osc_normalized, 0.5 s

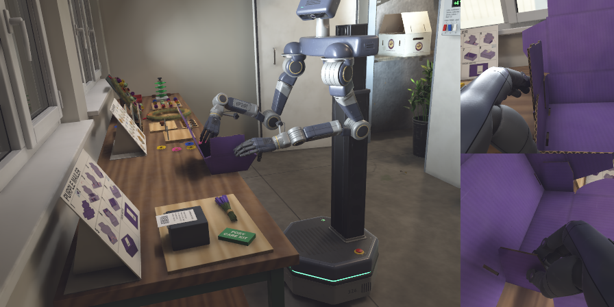R 572 -157 813, 43 -14 -89, 20 98 -6, 0, tips 16 41 123, 21 54 125, 3 51 125, -13 49 122, -28 50 109. L 455 87 817, 58 -46 -67, -81 -27 -52, 96, tips 8 28 115, 21 -106 124, 4 -106 125, -12 -107 121, -28 -104 102. Base. Camera 932 1650 1346, -24 -92 -30, -96 27 -7

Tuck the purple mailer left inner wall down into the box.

[-0.150, 0.013, -0.103, -0.045, -0.548, -0.011, 0.99, 0.000, 0.000, 0.000, 0.000, 0.000, 0.000, 0.000, 0.000, 0.000, 0.000, 0.000, 0.000, 0.000, 0.000, 0.000, 0.002, 0.004, 0.004, 0.000, 0.000, 0.000, -1.00, 0.000, 0.000, 0.000, 0.000, 0.000, 0.000, 0.000, 0.000, 0.000, 0.000, 0.000, 0.000, 0.000, 0.000, 0.000, 0.000, 0.000, 0.000]
